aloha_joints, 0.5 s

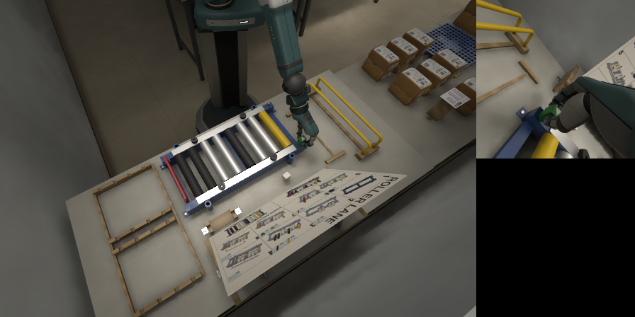R joints -27 57 84 1 -9, 654 314 97, 6 -8 -100, 82 57 0, 17, tips 15 29 125, 21 62 125, 4 61 126. Torso joints 742. Base. Camera 1121 65 902, -44 -1 -90, 3 100 -3
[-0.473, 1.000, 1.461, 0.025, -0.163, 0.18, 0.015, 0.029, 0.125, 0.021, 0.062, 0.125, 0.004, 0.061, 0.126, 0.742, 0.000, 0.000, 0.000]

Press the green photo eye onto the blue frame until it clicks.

[-0.472, 0.996, 1.463, 0.029, -0.165, 0.03, 0.016, 0.045, 0.121, 0.021, 0.054, 0.123, 0.005, 0.055, 0.124, 0.742, 0.000, 0.000, 0.000]
